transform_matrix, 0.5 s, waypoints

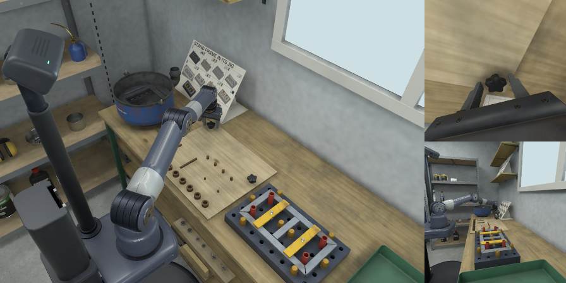R 684 374 35, 17 11 -98, -55 84 0, 58. Base. Camera -157 -660 1169, 46 56 -68, 78 -63 1
matrix: -0.819 -0.547 0.170 0.684 -0.536 0.837 0.111 0.374 -0.203 -0.001 -0.979 0.035; gripper: 0.058
base: 0.000 0.000 0.000

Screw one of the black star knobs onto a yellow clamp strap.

matrix: -0.819 -0.547 0.173 0.684 -0.535 0.837 0.114 0.373 -0.207 0.001 -0.978 0.036; gripper: 0.012
